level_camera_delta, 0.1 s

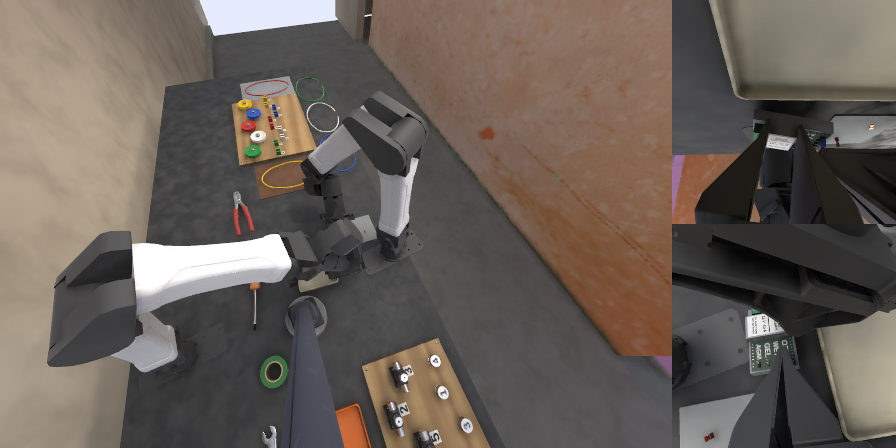R 22 576 253, 15 72 -68, -97 -4 -26, 0. L 16 594 210, 50 82 27, -24 -17 96, 24. Camera 1428, 0 87 50, 100 0 0

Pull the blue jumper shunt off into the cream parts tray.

R500498501501500501500 L500500501500500500490
